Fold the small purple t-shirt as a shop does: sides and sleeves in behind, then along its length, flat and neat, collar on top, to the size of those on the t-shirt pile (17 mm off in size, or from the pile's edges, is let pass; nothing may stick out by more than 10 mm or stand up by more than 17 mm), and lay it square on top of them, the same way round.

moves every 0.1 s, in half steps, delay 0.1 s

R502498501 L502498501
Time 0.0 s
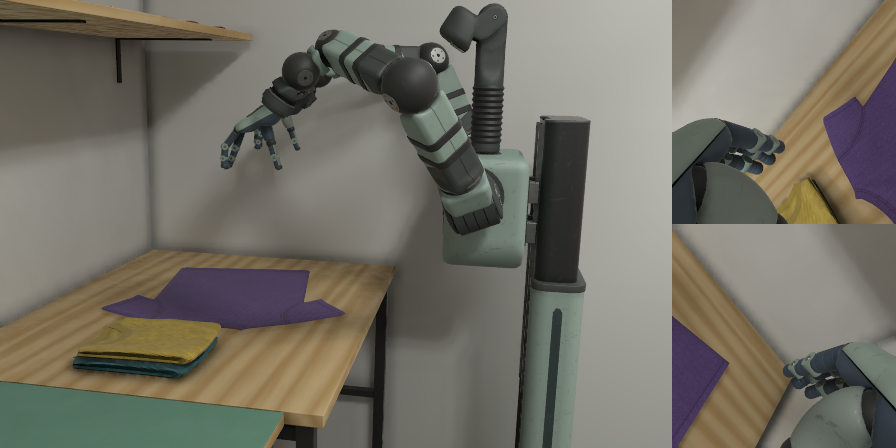C512 R464544689501600500402501520081t513490603i518589604m503590605r489590602e557491702 L460544596501600499598499480080t513510603i518411604m503411605r489410602e530504546

B500504500
R504500502 B500515500
B499530500
B499543500
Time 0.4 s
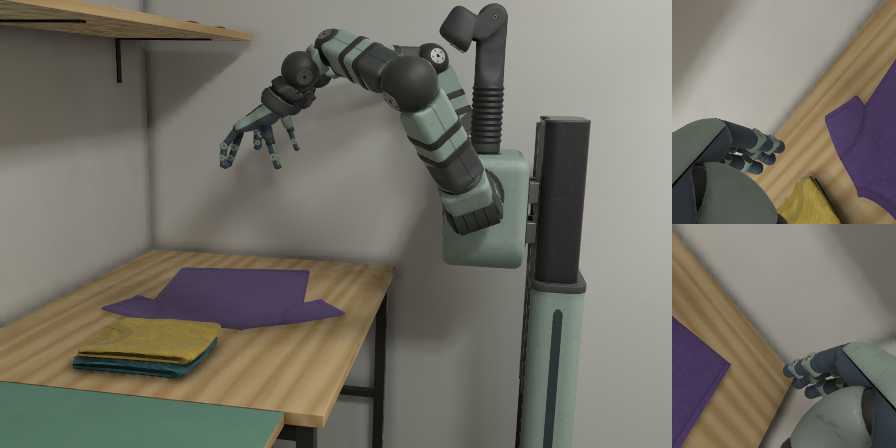C512 R463544685501600499402501520081t513490603i518589604m503590605r489590602e556491696 L459544592501600499598499480080t513510603i518411604m503411605r489410602e529504540

B499551500
B499554500
B499553500
B499547500
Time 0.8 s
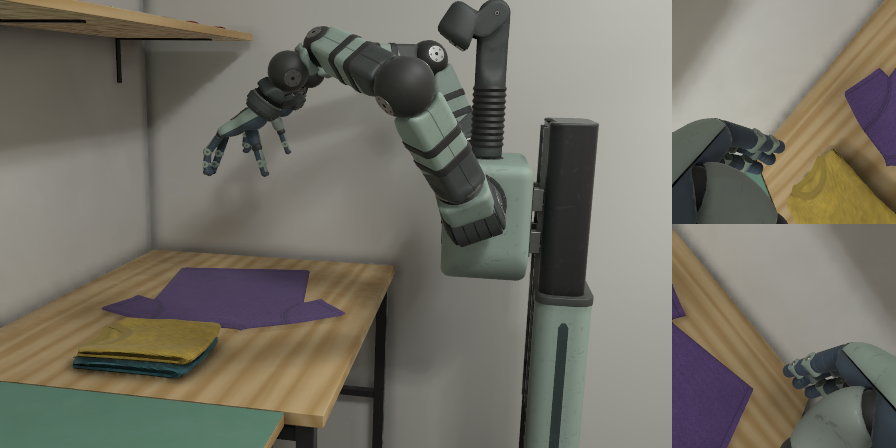C512 R459544660501600500402501520081t513490603i518589604m503590605r489590602e552491674 L455545567501600500598499480080t513510603i518411604m503411605r489410602e525504518

B499536501
B500523501
hold
hold
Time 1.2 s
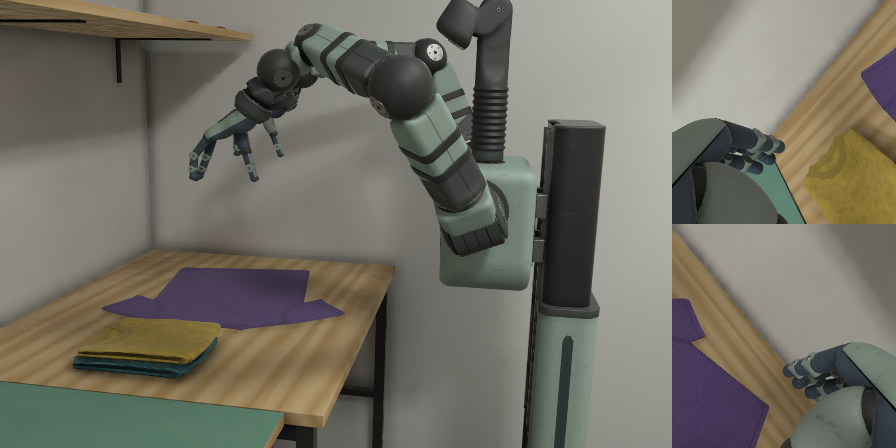C512 R457544649501600500402501519081t513490603i518589604m503590605r489590602e550491663 L453545556501600500598499480080t513510603i518411604m503411605r489410602e523504507

hold
hold
hold
hold
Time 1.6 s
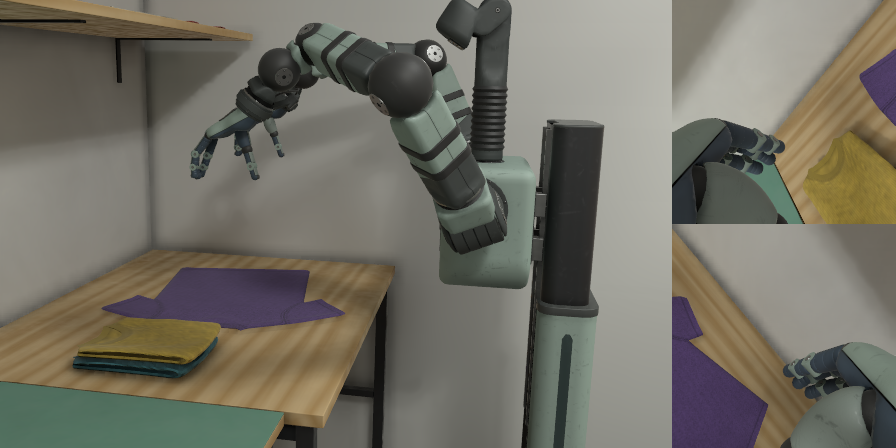C512 R457544650501600500402501519081t513490603i518589604m503590605r489590602e550491663 L453544557501600499598499480080t513510603i518411604m503411605r489410602e524504507

hold
hold
R505500504 L504500506
R507508508t500502500i500499500r500498500 L512510512t500498500i500501500m500501500r500502500
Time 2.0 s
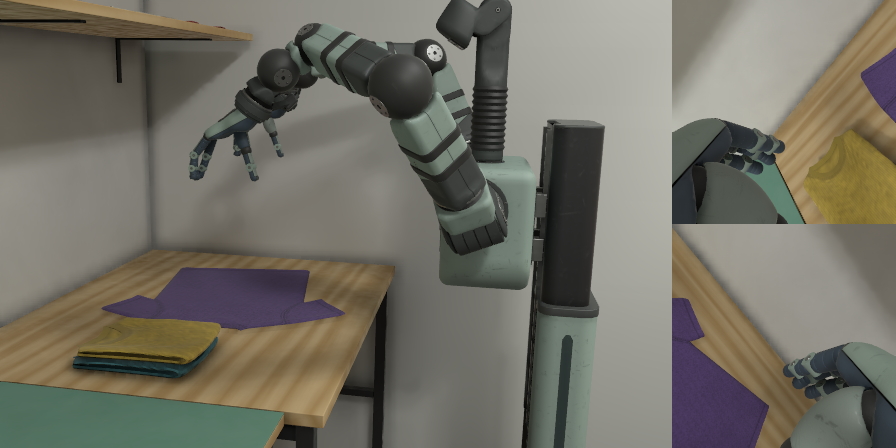C512 R457544650501600500402501519081t513490603i518589604m503590605r489590602e550491663 L453545557501600499598499480080t513510603i518411604m503411605r489410602e523504507

R509516513500498500500t500508502i500496501m500498500r500496500 L519520520500498500500t500492502i500504501m500503500r500504500
R511524519t500502501i500498501m500497500r500497500 L524528529t500498501i500502501r500503500
R513528524500496500500t500506501i500496501m500499500r500496500 L527534536500498500500t500493501i500505501r500504500
R514530527t500511502i500493502m500498501 L530538539500498500500t500489502i500507502m500502501
